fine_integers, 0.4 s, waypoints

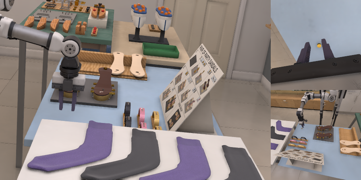R 582 -392 66, 1 0 -100, 100 0 1, 32. Base. Camera 703 -1860 687, 7 94 -34, 99 -3 12
58199,-39222,6636,22247,22174,110,3201,0,0,0

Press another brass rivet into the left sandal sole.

58612,-42944,4255,22218,22126,44,3201,0,-2,0
